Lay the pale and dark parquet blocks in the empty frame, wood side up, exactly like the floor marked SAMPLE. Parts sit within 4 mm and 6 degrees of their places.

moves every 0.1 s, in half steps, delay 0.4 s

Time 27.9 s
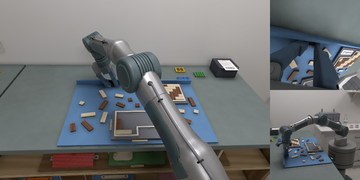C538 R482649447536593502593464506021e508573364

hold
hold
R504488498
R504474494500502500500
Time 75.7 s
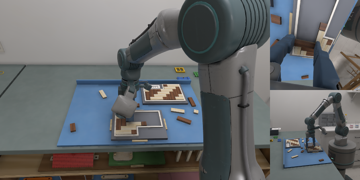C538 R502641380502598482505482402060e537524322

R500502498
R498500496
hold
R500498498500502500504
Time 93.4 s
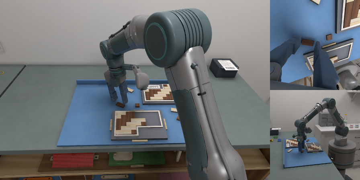C538 R496643409520597490587478455043e525537340

R502520498
R502516498
R502510498
R502506498
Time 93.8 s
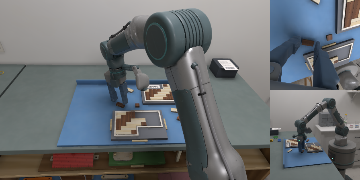C538 R496645409519598490587478455043e525537341

hold
hold
R502498498500498498494
hold
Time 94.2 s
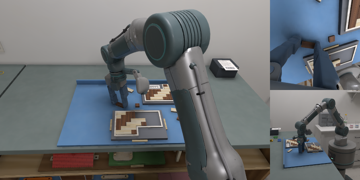C538 R496648408519598491587479455043e525538341

R500500498500500500500
hold
hold
hold
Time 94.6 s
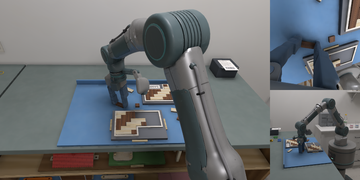C538 R496648408520598491587478456039e525538341

R502488500
R504474496500502500500
R514464484500514500500
R529462466500530500500
R543470451500546502500
R553482439500556502500
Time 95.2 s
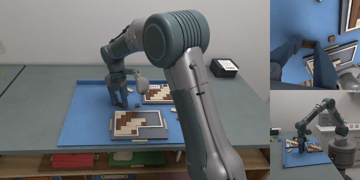C538 R496647408519598491587479456039e525538341

R557492433498560500500
R559496433498562500500
R557498433498562500500
R557498433498560500500
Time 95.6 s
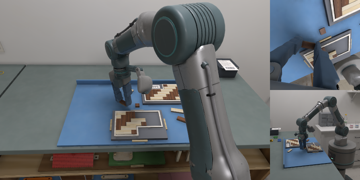C538 R503640401516598487573479434039e532530333

R549500441500552500500
R541502451500544500500
R529504466498532500500
R518504478498520498500
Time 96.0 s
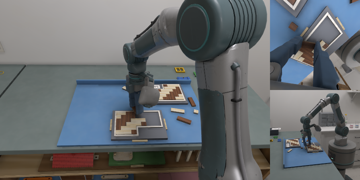C538 R515640386508598481536479409039e541524323

R510502488
R504500494500502500500
hold
hold
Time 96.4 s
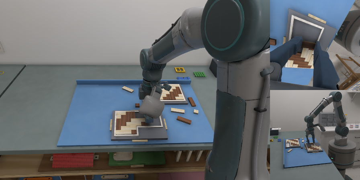C538 R523641377502598479507479402039e546521317

R500500500500500498500
R500504500
R500508498
R500512498
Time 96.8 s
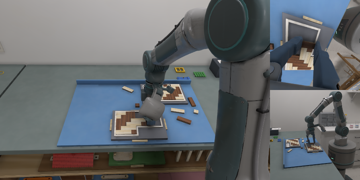C538 R524641376501598479505479402039e546521317

R498508496
R496502496
R496498496
R498500498500500500504
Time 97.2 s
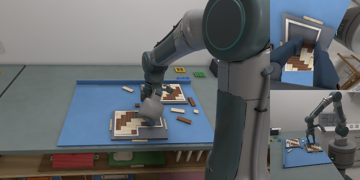C538 R523643377502598479505479402039e545521318

hold
hold
hold
hold
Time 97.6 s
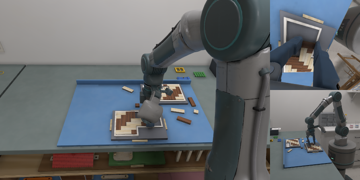C538 R523644376502598479505479402039e545521318

hold
R500486498
R498474502500500500482
R492474522500506500500
R481480548498514500500
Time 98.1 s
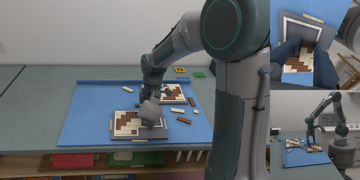C538 R523644376502598479505479402043e545522319

R469490575494522500500
R462496593494528502500
R460500601494530502500
R458498601494530502500
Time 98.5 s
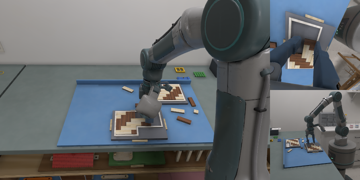C538 R521640381501598478500478402027e544522321

R456498601496530502500
R458498603496530504500
R458498603496530504500
R460500601496528504500
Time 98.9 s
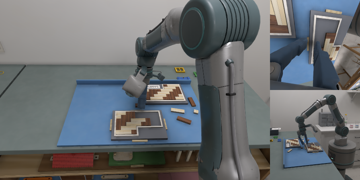C538 R513639400497596473482473405025e541529334

R462506589496526504500
R469514573498522504500
R477520552500516504500
R485518532500510502500
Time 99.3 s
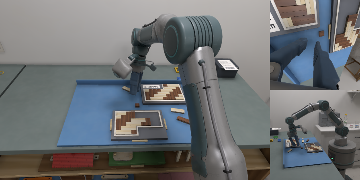C538 R503640425488595470460468414025e536547357

R494510514
hold
hold
hold
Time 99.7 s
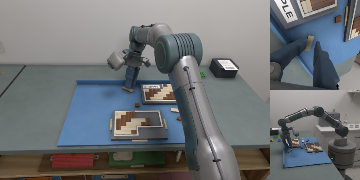C538 R498644437483594470450465421025e534560367

R498506496
R496512496
R496514496
R500512496
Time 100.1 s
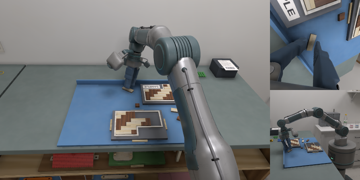C538 R498644438483594470450466421025e534560367

R500510496
R500506496500502500495
R500504496
hold
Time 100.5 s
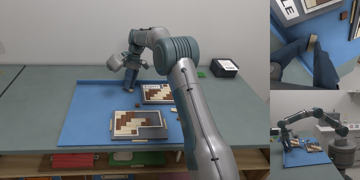C538 R497647437483594470450466421025e533561368

R500502498
hold
R500498498500500500497
hold
